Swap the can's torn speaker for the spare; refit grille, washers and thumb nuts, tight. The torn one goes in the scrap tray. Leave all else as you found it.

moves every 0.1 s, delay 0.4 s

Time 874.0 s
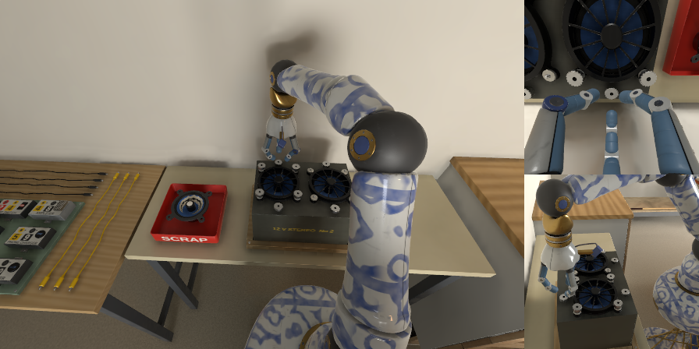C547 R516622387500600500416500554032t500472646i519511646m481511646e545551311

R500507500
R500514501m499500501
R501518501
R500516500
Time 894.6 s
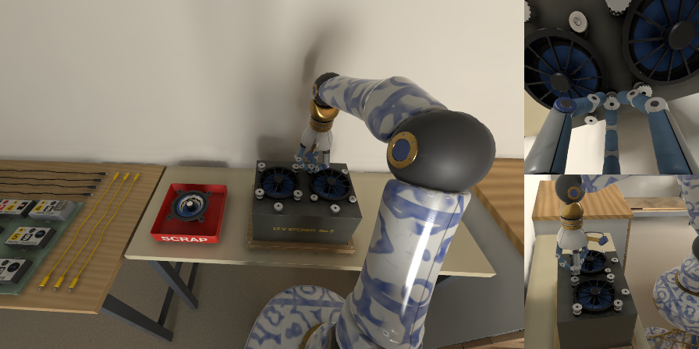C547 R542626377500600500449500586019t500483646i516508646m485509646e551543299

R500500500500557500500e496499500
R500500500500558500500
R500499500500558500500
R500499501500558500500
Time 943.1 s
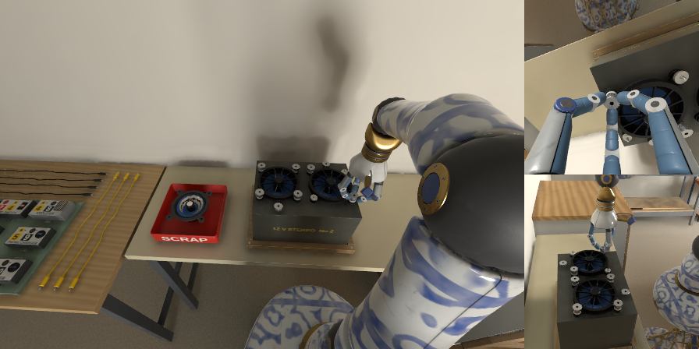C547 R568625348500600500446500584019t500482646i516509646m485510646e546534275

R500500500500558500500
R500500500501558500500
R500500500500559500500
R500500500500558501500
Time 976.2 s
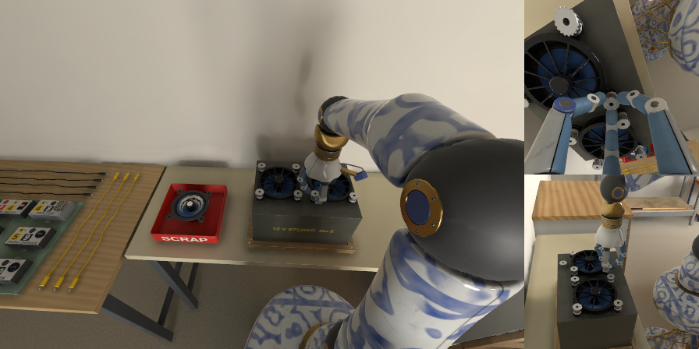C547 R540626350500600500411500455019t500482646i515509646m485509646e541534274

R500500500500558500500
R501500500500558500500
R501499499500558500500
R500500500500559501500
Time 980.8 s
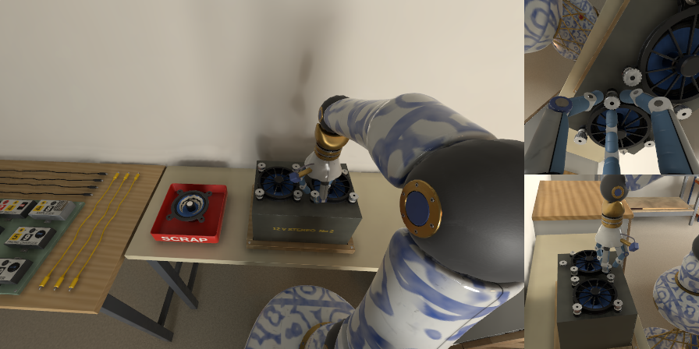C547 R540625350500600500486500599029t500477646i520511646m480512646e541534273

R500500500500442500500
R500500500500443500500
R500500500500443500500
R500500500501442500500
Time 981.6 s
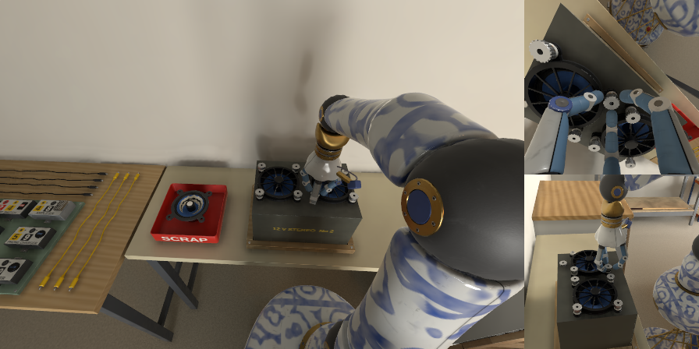C547 R540625350500600499401500486029t500477646i520511646m480512646e541534274

R500500500500476500500
R500500500500491500500
hold
hold
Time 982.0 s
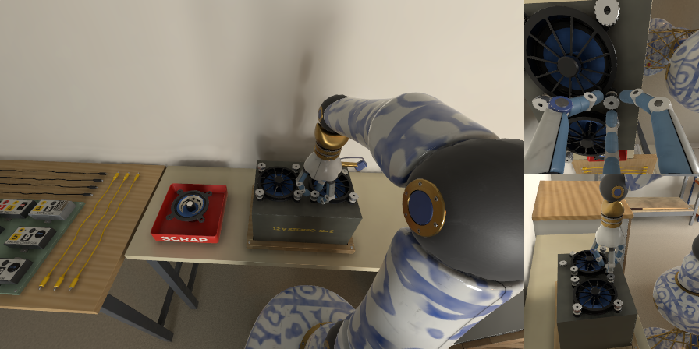C547 R540625350500600500443500418029t500477646i520511646m480512646e541534273

Rt500501500i498499500m502499500
R500501500t500504500i496498500m504498500
R500502500i496498500
R500502500500501500500t500504501i496498500m504497500
R500501500500502500500t500499500i496498500m500499500
R500500500500503500500t500503499i495497498m504497498
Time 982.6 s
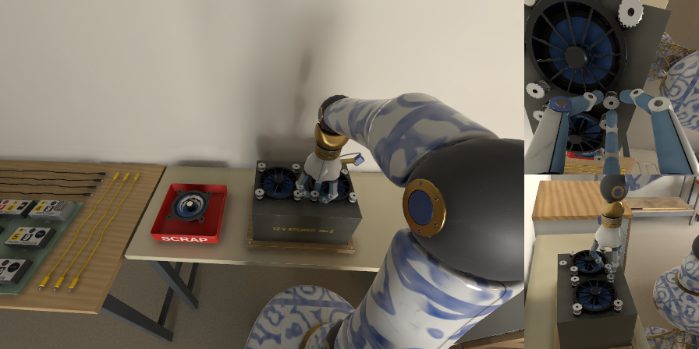C547 R540625350500600500462500408029t500478646i519511646m481511646e541534274

R500500500500509500500t500507496i491495495m510494495
R500500500500519500500t500509496i489494494m512493494
R500500500500535500500
R500500500500549500500
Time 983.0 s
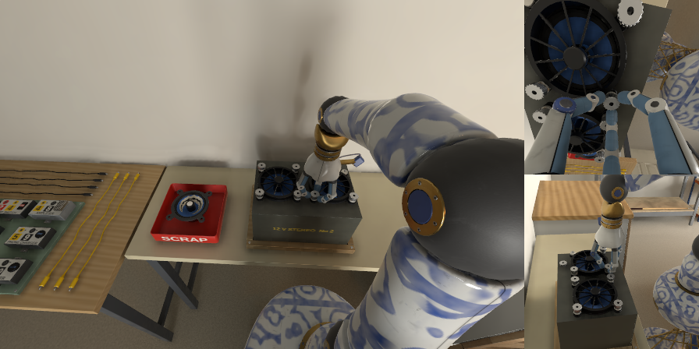C547 R540626350500600500460500408022t500480647i516509647m483510647e541534274

R501500500500556500500t500508496i488495494m511492494
R501500500500558500500t500509496i487494493m512492493
R501500500500558500500
R500500500500558500500
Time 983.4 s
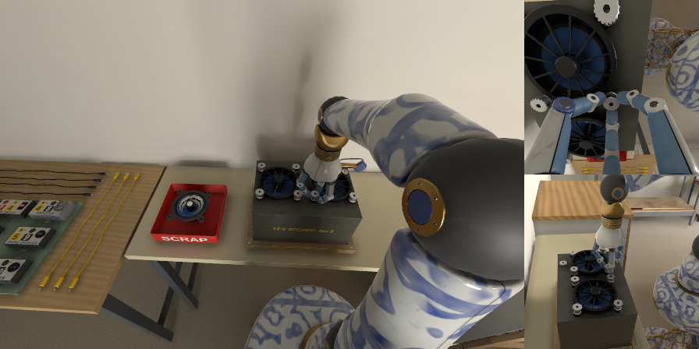C547 R540626350500600500436500423019t500482646i515508646m485509646e541534274

R500499500500558501500
R501499500500558501500
R501500500500559500500
R501500500499558500500
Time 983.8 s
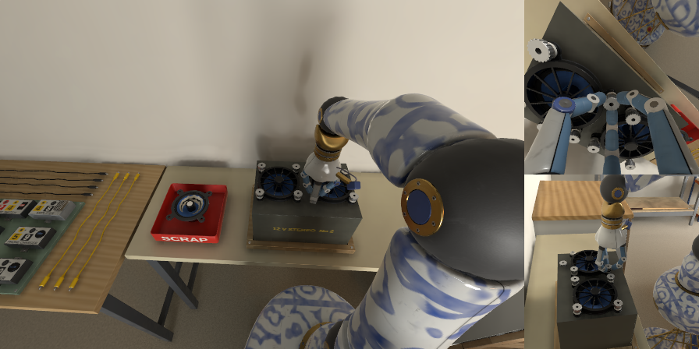C547 R540626350500600500401500485019t500482645i515508646m485510646e541534274

R500499499500558500500m511491493
R500499499500558500500
R500499499500558500500
R500499500500558501500
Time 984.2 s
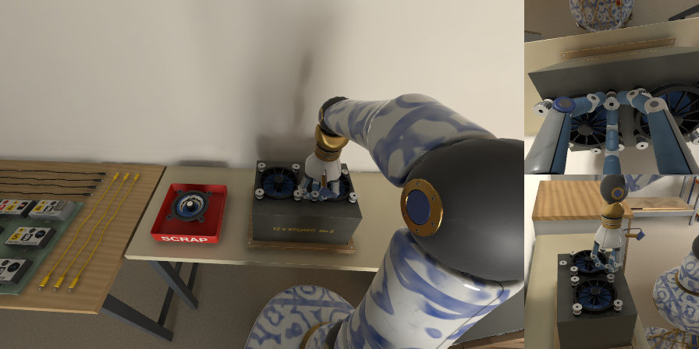C547 R540626350500600500431500572019t500482645i516508646m486510646e541534274

R500499499500558501500
R500499499500558500500
R500499500500558500500i486495493m510490494
R500499500500558500500
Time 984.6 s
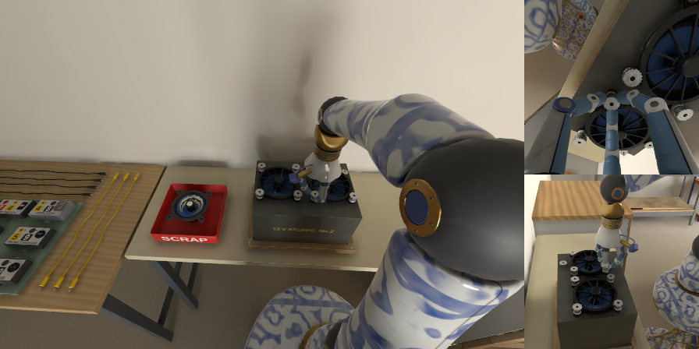C547 R540626350500600500508500600019t500482645i516508646m485510646e541534273

R500499499500558500500
R500499499500558500500
R500499499500558501500
R500499500500558501500
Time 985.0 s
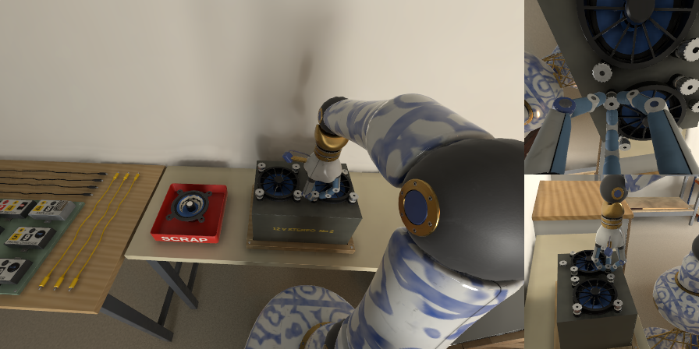C547 R540626350500600500573500568019t500482646i516508646m485509646e541534273

R500499500500558500500
R500499500500557500500
R500499500500551500500
R500499500500542500500m512492493
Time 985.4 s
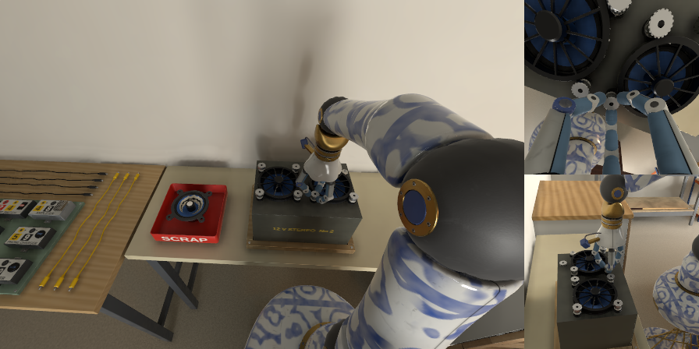C547 R540626350500600500598500480019t500482646i515509646m485509646e540534273

R500499500500525500500
hold
hold
R500499500500500500500
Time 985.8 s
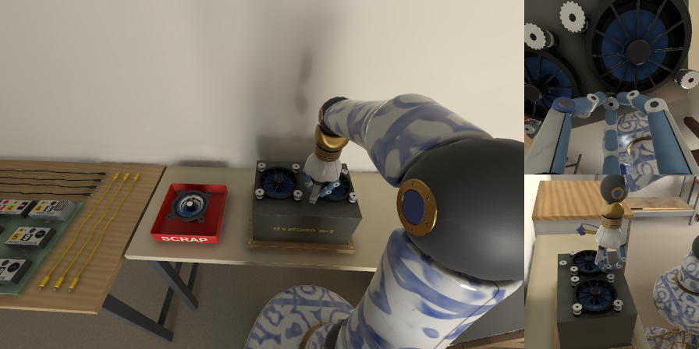C547 R540626350500600500553500415019t500482646i515509646m484508646e540534274

hold
Rt500507497i491495495m509494495
Rt500502499i497498499m503498499
R500498500500498500500t500499500i500501500m499500500
R500498500500490500500t500499500i501501500m499500500
R500498500500479500500t500498500i501501500m499501500
R500498500500463500500i501501500m499501500
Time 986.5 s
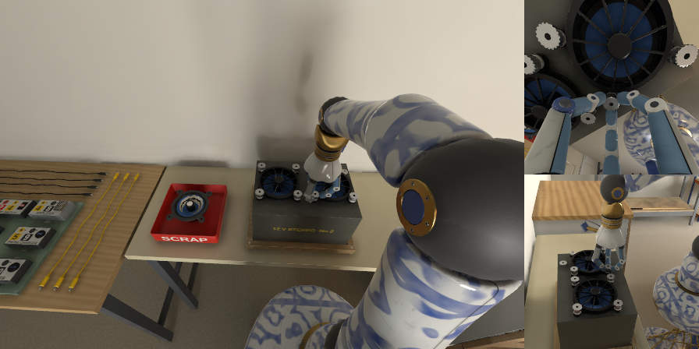C547 R540626350500600500533500406019t500482646i515509646m484509646e540534274

R500499500500448500500i501500499m499501499
R500500500500441500500
R500500500500440500500t500499500i502501500m498501500
R500500499500440500500
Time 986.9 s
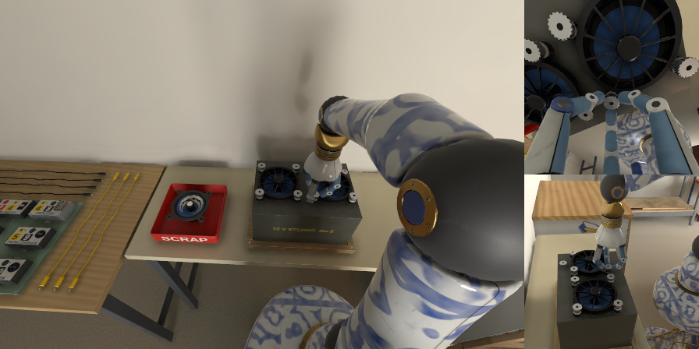C547 R540625350500600500553500415024t500479646i517510646m482510647e540534273

R500500500500439500500i502501501
R500500500501439500500t500499500
R500500500501440500500
R500499500500440500500
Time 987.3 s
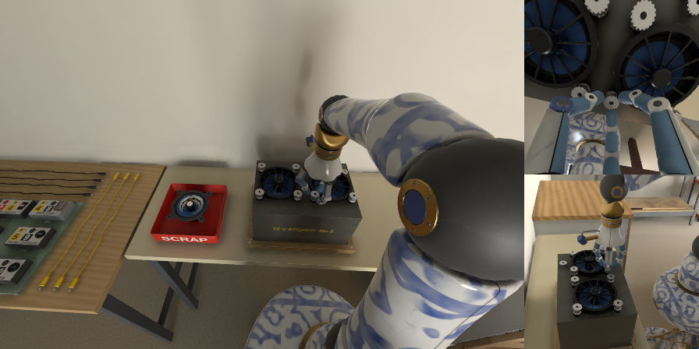C547 R540625350500600500599500483026t500479646i518511646m481511646e540534274

R500499500500439500500
R501500500500439500500t500500501
R500500500500440499500
R500500500500440499500
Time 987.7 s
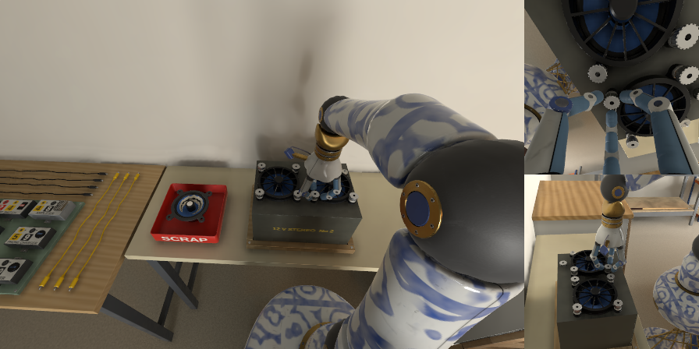C547 R540625350500600500576500565029t500478646i519511647m481511646e541534273

R500500500500440500500
R500500500500439500500
R500500500500439500500
R500500500500440500500
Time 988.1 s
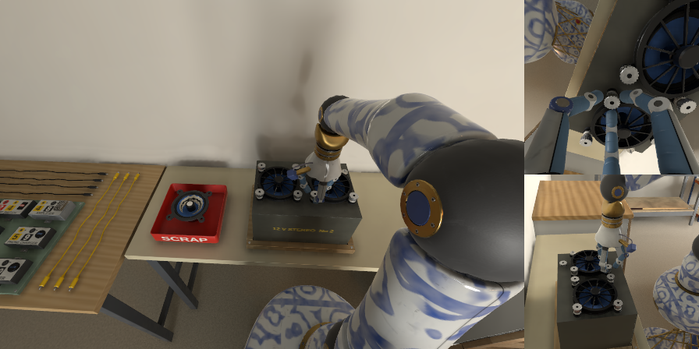C547 R540625350500600500497500600029t500477647i519511647m481511646e541534273

R500500500500440500500
R500499500500440500500
R500499500500440500500
R500500500501440500500
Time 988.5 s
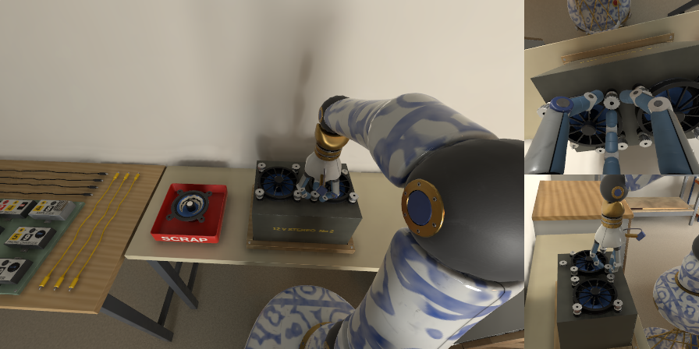C547 R540625350500600500421500561029t500477647i519511647m481511646e541534273

R500500500501440500500
R500500500500447499500
R500500500500457499500
R500500500500475500500
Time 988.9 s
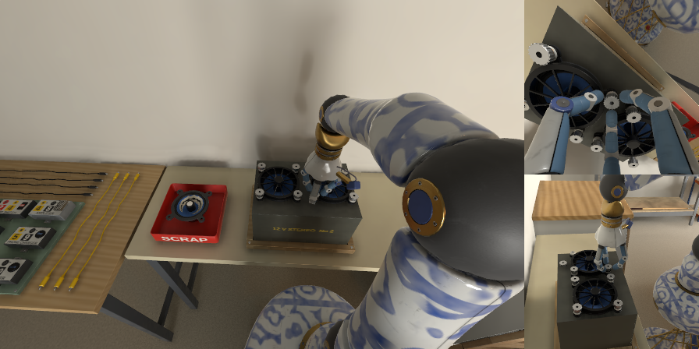C547 R540625350500600500402500478029t500477647i519511647m481511646e541534274

hold
hold
hold
Rt500506500i496497500m504498500
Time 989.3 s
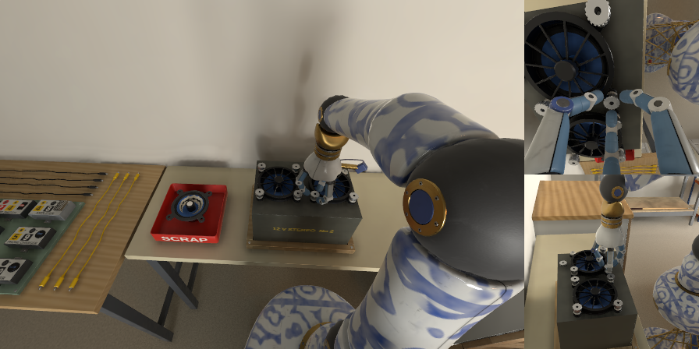C547 R540625350500600500436500423029t500477647i519511647m481511646e542534274

R500501500
R500502500500501500500t500506500i496497500m504498500
Rt500501499i498499500m500499500
R500501499500501500500t500505497i495497497m505497497
R500501499500503500500t500509496i490494495m510494495
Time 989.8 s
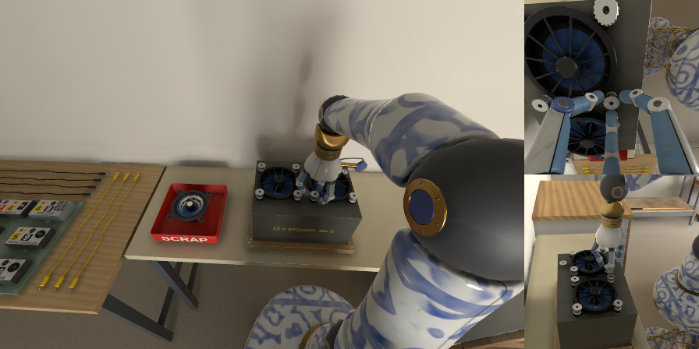C547 R540625350500600500442500419025t500480647i518510647m482511646e542534274

R500501500500510500500t500512495i486492493m514492493
R500500500500519500500t500512495i487493493
R500500500500534500500
R500500500500548500500
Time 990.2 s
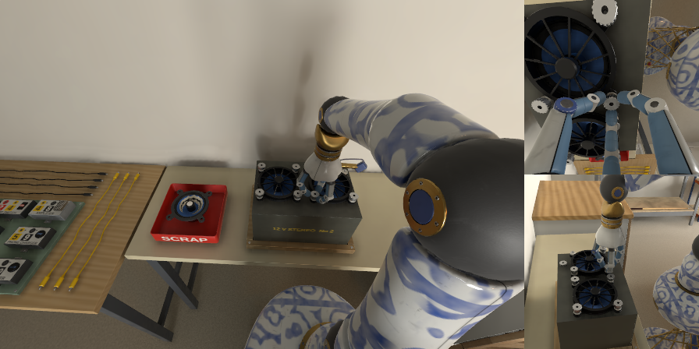C547 R540626350500600500441500420021t500482647i516509646m483509646e542534274

R500500500500556500500m512492494
R500500500500557500500
R500500500500557501500
R500500500500557501500
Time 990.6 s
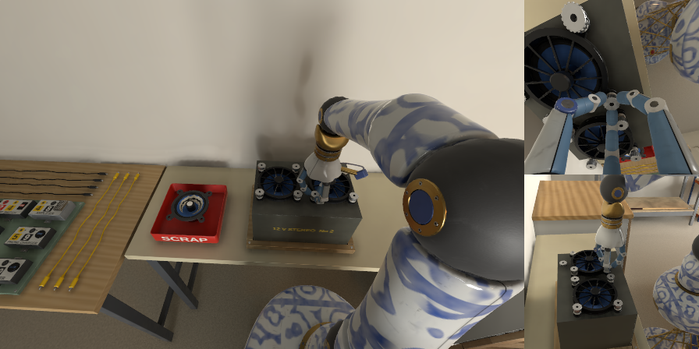C547 R540626350500600500420500439019t500483646i515508646m485510646e541534274

R500500500500558500500i486494493m511491493
R500500500499558500500
R500500500500557501500
R500500500500557501500
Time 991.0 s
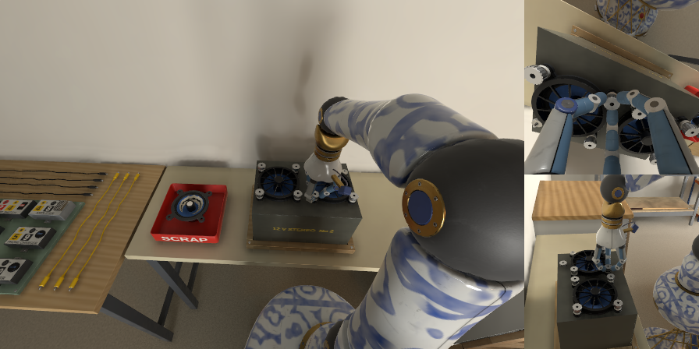C547 R540626350500600500404500527019t500483646i516508646m485510646e541534274

R500500500500557500500
R500500500500557500500
R500500500500557500500
R501500500500557500500
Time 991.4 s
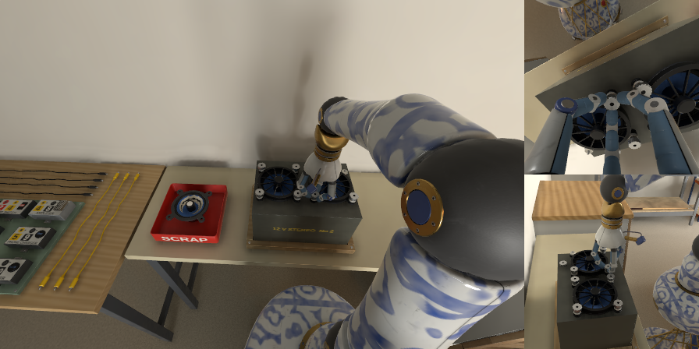C547 R540626350500600500455500589019t500483646i516508646m485510646e541534274

R501500500500557500500
R501500500500556501500i486494493m510490494
R501500500500551501500
R501500500500542500500
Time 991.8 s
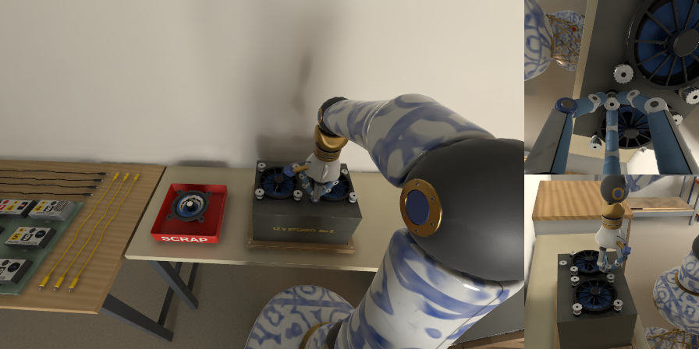C547 R540626350500600500536500593019t500483646i516508646m485510646e541534274

R501500500500525500500
R501500500500510500500
hold
hold
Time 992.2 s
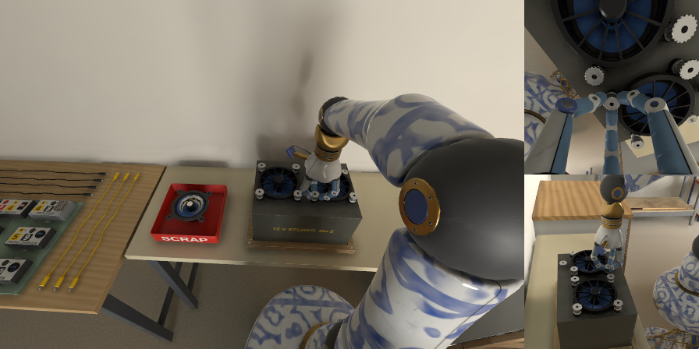C547 R540626350500600500591500542019t500483646i515508646m484509646e541534274

R501500499500519500500
R501500499500539500500
R501500499500551500500
R500500499499556500500
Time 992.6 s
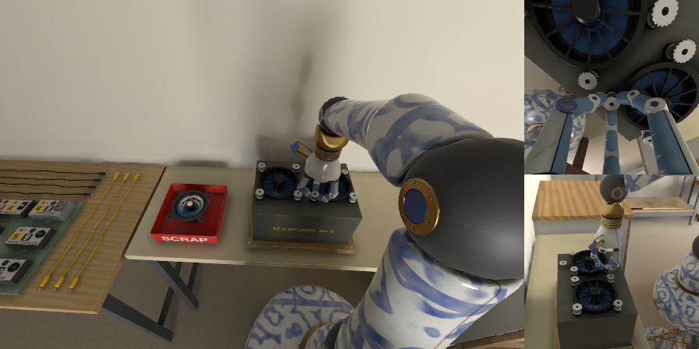C547 R540626350500600500596500528019t500483647i515508646m484509646e541534274

R500500500499556500500
R501500500500551500500
R501499499500540500500
R500499499500527500500i484497493
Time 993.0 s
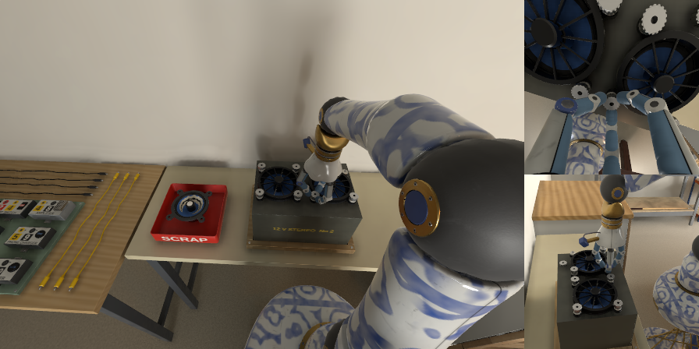C547 R540626350500600500596500472019t500483647i516508646m485509645e541534273

R500500500500514500500i484499493m508488495
hold
Ri483500493m506487495
hold
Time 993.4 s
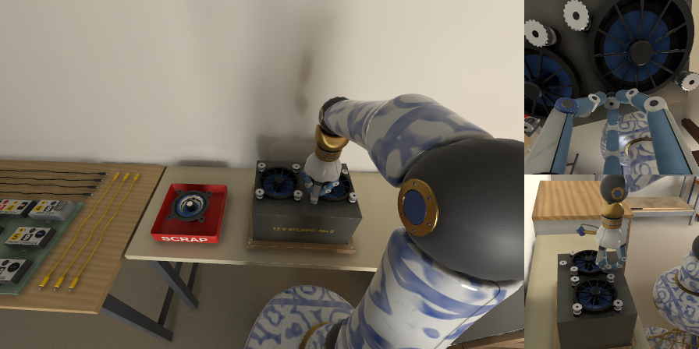C547 R540626350500600500559500419019t500483647i517506646m486511645e541534273

R501500499500503500500m506486494
R501500499500515500500
R501500500499526500500
R501500500499521500500i482501493m507486494
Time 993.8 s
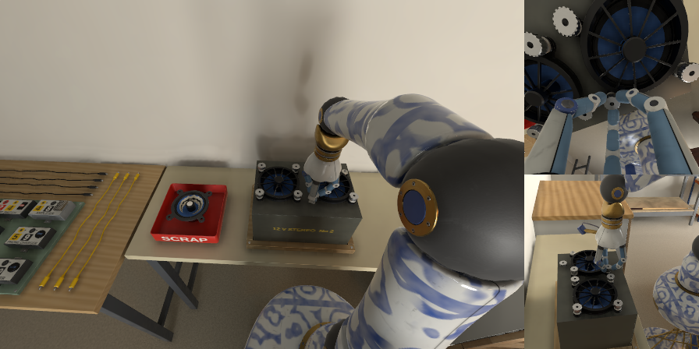C547 R540626350500600500553500415019t500483647i517506646m486511646e540534274

hold
R499499499i484503494m508484493
hold
Rt500509496i491498496m508492495
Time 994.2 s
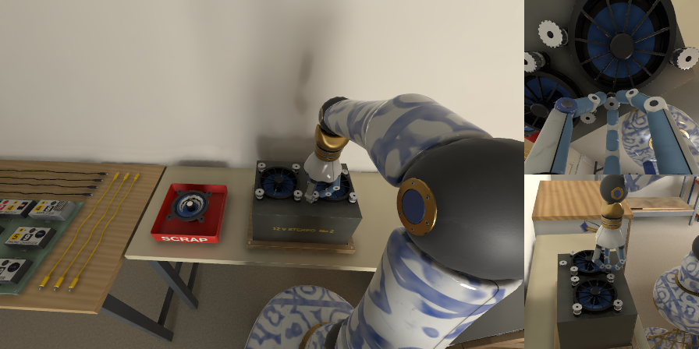C547 R540626350500600500532500405019t500483647i516506646m485511646e540534274

Rt500503499i496501499m502496499
Rt500499500i500501500m499500500
Rt500499500i500501500m498500500
Rt500498500i501502500m497500500
R500495499t500498500m497500500
